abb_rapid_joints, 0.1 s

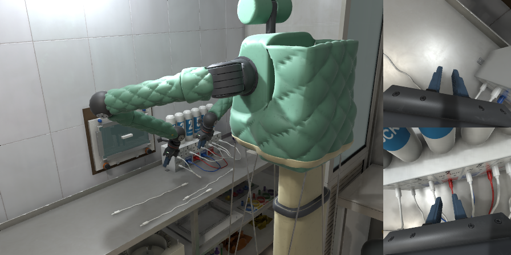R joints 86 35 -127 117 -143 58 -80, 660 -109 145, 41 4 -91, 9 -100 0, 24. L joints 79 38 -121 115 -139 73 -54, 648 167 117, 35 20 -91, 51 -86 0, 23. Torso joints 925. Base. Camera -764 1078 880, 75 -59 -31, -63 -78 -4
T_ROB_R: MoveAbsJ [86.2,35.2,-127.0,116.8,-142.5,58.5,-80.0], vmax, fine, tool0;
T_ROB_R: g_MoveTo 23.8;
T_ROB_L: MoveAbsJ [78.8,38.0,-120.8,114.8,-139.5,73.4,-54.0], vmax, fine, tool0;
T_ROB_L: g_MoveTo 23.2;
Set_torso [925.2];
Set_base [0.0,0.0,0.0];

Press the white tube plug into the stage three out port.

T_ROB_R: MoveAbsJ [86.2,35.1,-127.0,116.7,-142.5,58.5,-80.0], vmax, fine, tool0;
T_ROB_L: MoveAbsJ [78.0,43.0,-121.3,115.9,-140.0,74.5,-49.8], vmax, fine, tool0;
Set_base [-0.1,0.0,0.0];
